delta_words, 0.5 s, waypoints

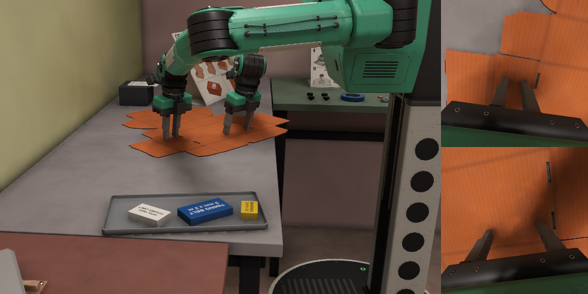R 55 447 1500, -18 97 17, 73 2 68, 80. L -145 443 1422, -9 99 11, 74 0 67, 24. Base. Camera 465, 0 32 95, 100 -1 0

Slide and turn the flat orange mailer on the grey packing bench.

R down 4 tipaway 0 L down 9 near 1 tipaway 0
